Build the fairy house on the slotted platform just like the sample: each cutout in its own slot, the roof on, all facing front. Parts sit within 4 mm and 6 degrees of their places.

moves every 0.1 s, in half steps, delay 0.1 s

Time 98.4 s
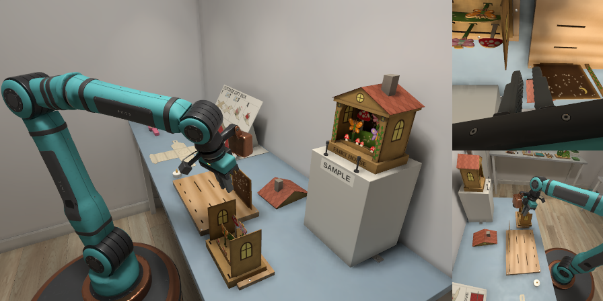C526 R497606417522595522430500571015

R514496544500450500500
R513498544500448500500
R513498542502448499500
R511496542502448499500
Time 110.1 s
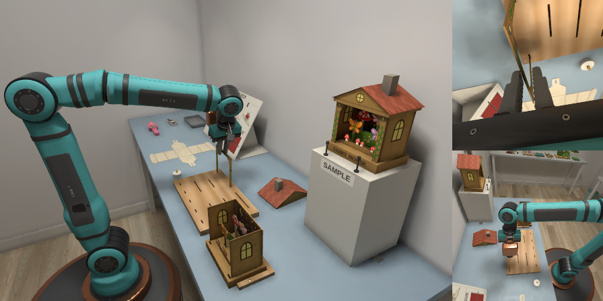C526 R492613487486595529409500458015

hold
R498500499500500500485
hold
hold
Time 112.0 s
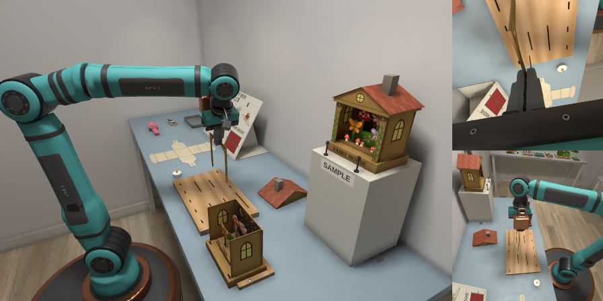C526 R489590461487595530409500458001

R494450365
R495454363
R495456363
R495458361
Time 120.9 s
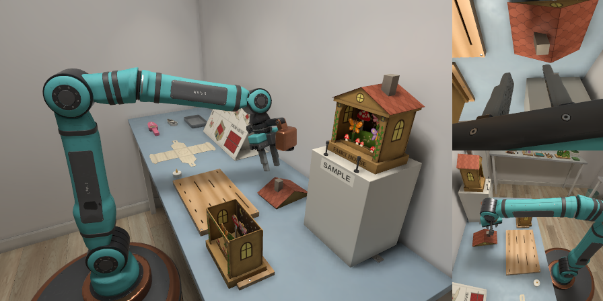C526 R536614457523594475575499566042

R520532536500528500500
R510522521500516500500
hold
hold
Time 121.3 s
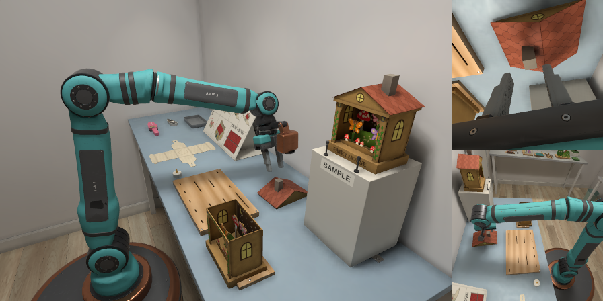C526 R540619464517594470586500551042

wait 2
R505508491
R510518483
R513532478
R512542479
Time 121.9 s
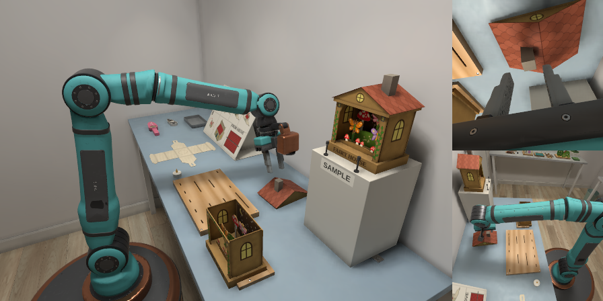C526 R540620463517594470586500550042

R508546486
R504544493
R499540497
R498534499
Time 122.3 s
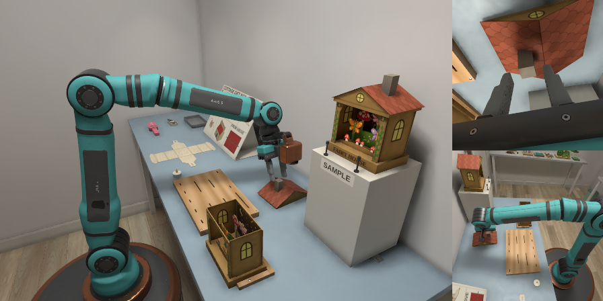C526 R543628460517594470586500550042

R497522501
hold
hold
R497500501500500500494
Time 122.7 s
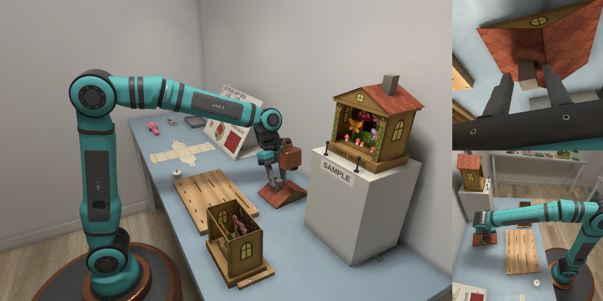C526 R543633460517594470586500550042

hold
hold
R498496499500500500494
hold
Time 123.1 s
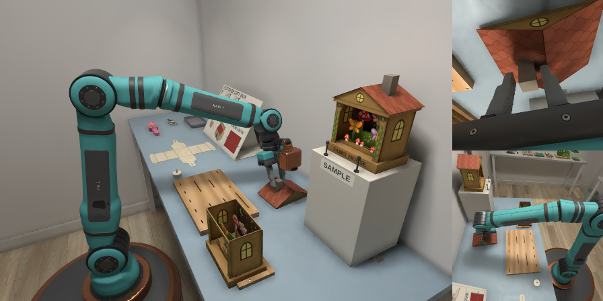C526 R543633460517594470586500550036

R498496499500500500494
hold
R497498501500500500494
hold
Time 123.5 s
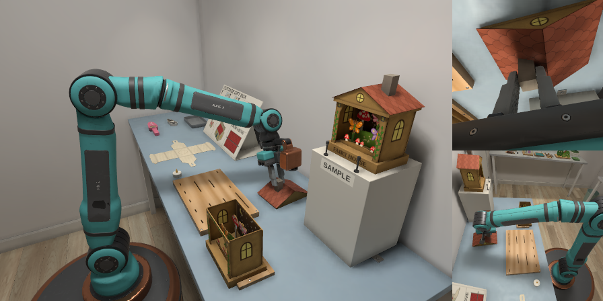C526 R543633460517594470586500550024

R497498501500500500494
R497496501
R497486501
R497472501
R498444499
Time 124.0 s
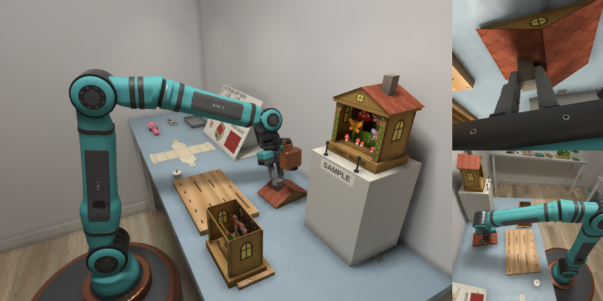C526 R543632460517594470586501550021

R498426499
R498434499
R497460501
hold
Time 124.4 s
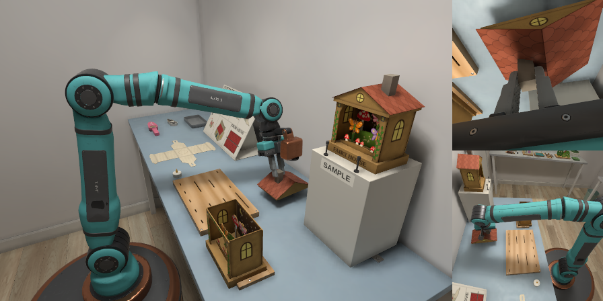C526 R543622460517594471586500550021

hold
hold
R497478498500498500500
R493458492500494500500
R485430475500488500500
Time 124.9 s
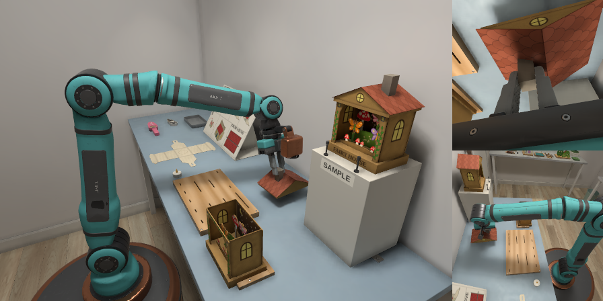C526 R543621460517594470586501551021

R476412458500480500500
R465406436500470500500
R455410420498460499500
R450424409498454499500
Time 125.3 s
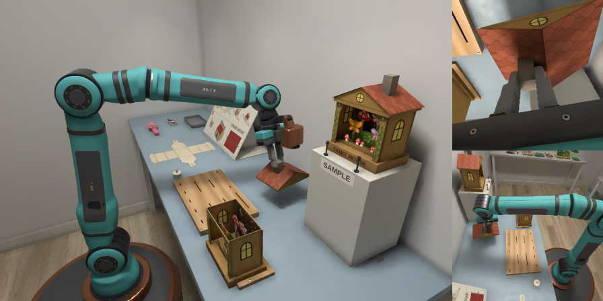C526 R541611456519594472582501557021

R449436407498452499500
R452448408499452499500
R454456412499450499500
R456462414500450500500
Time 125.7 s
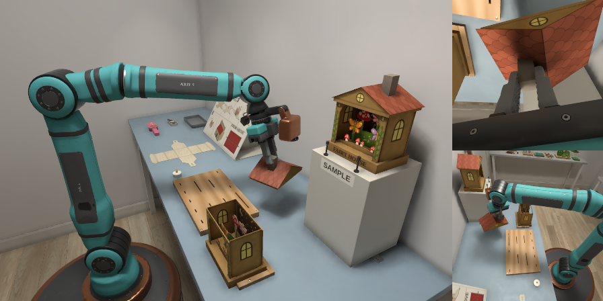C526 R532598440526594478563501578021

R457466418500450500500
R459470420500450500500
R459472420499450498500
R460474421499450498500
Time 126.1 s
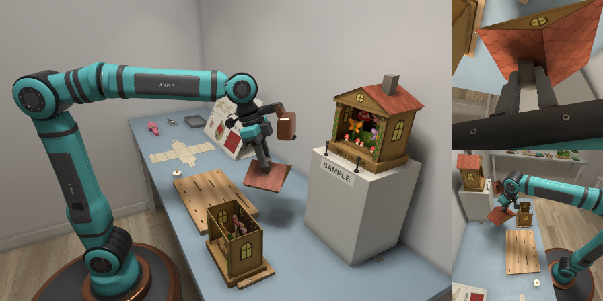C526 R527594428530594485542501591021

R458476421499452498500
R459478422500452500500
R458480420500450500500
R458482419498450500500
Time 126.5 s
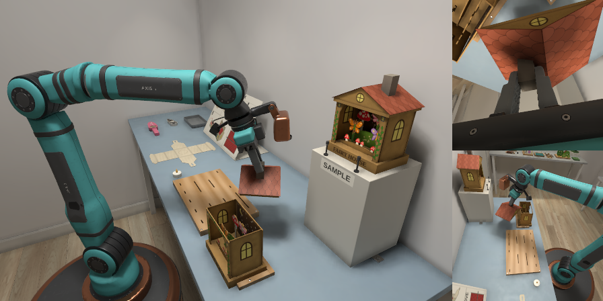C526 R519589414534594496512500599021

R455484416498450500500
R450486411500450500500
R446492407500450500500
R444506404500454500500
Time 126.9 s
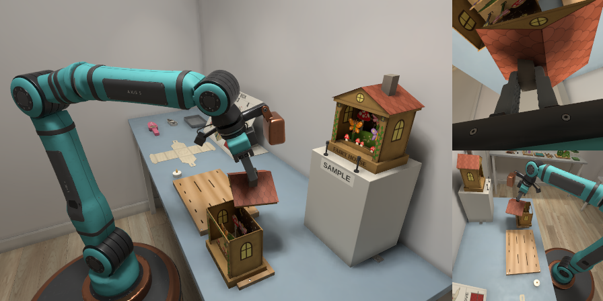C526 R513587400534594505484501599021

R445522409500460500500
R458538433500470500500
R473542458
R486532481
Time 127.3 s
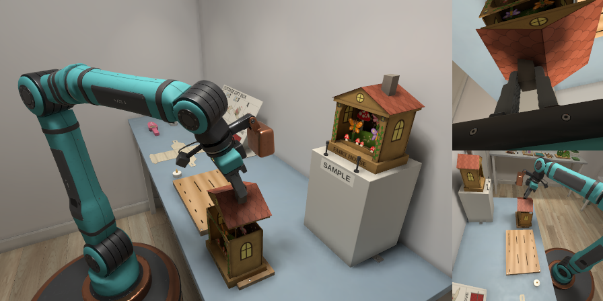C526 R505589387532594512463500593021

R492516494497496501500
R496504500
hold
R497498501
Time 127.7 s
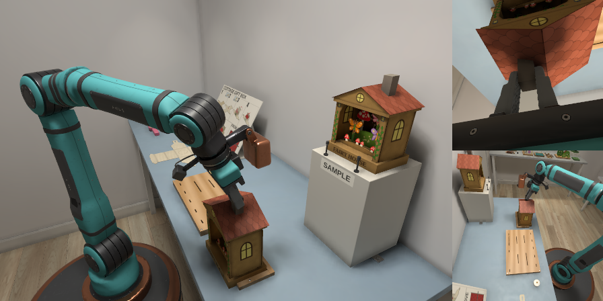C526 R503594383531594514458501591021

hold
R498500499
R498504499
R497510501
R497514501
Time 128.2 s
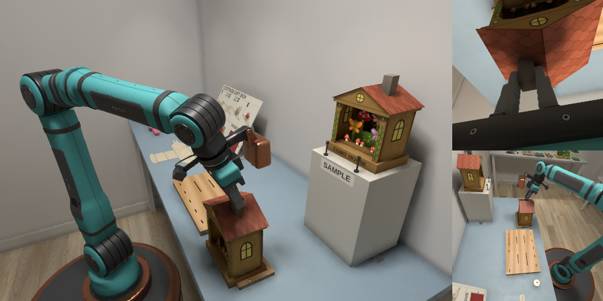C526 R503595383531594513458501591021

R497516501
R497514501
R497510501
hold
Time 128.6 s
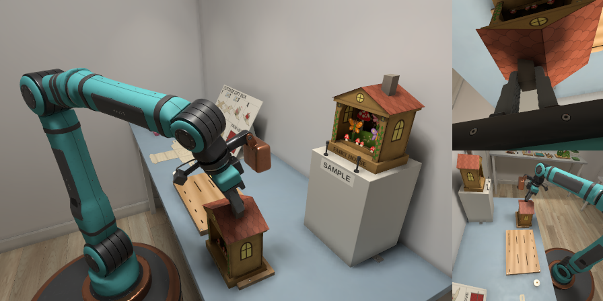C526 R503597383531594513458501591021

hold
hold
R496498500501500498521
hold
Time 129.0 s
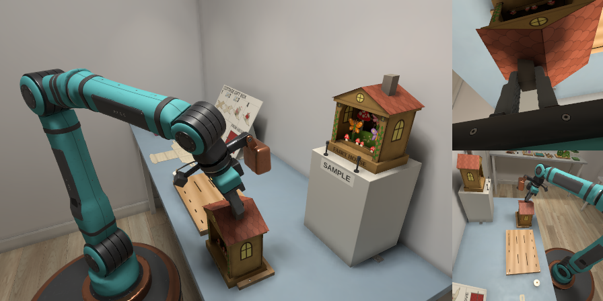C526 R503598383531594514458501591021

hold
R497498501500500500500
R497496501
R497482501
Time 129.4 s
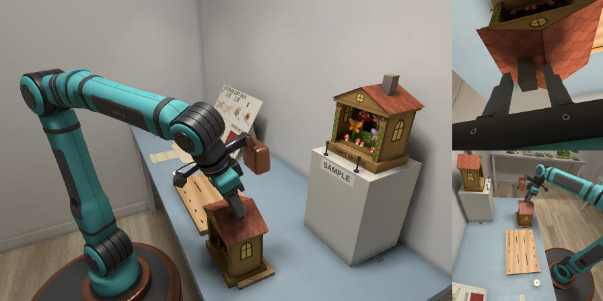C526 R503598383531594514458501591042

R497464501
R492442498
R483428494
R458420481
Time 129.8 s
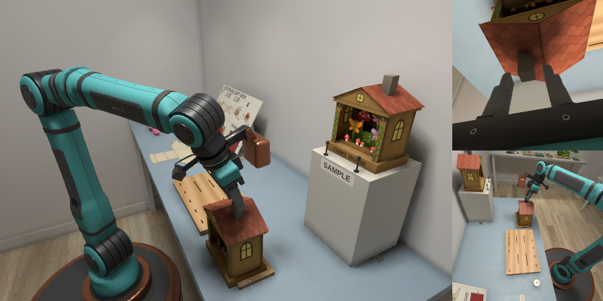C526 R503593383531594514458501591042

R432420471500500500538
R414432462
R409450460
R421474466
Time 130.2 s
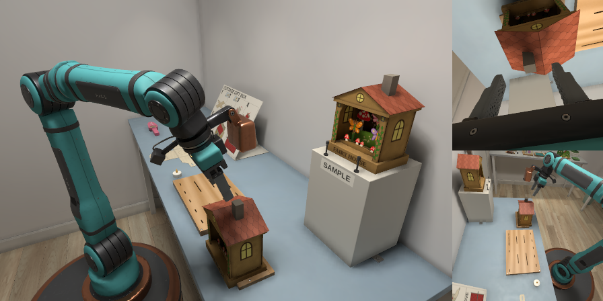C526 R493581378532594514458501591076

R439492474
R463502485
hold
hold
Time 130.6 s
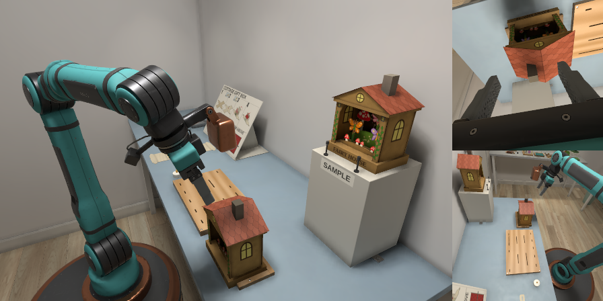C526 R484579374532594514458501591080

hold
hold
hold
hold
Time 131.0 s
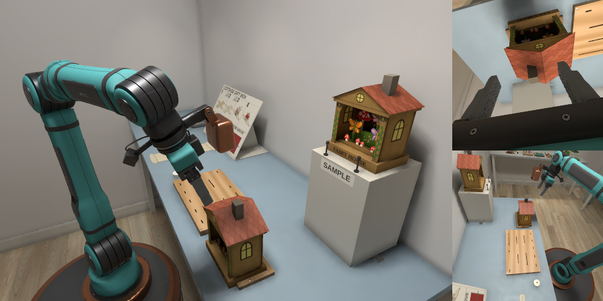C526 R484580374531594514458501591080

hold
hold
hold
hold
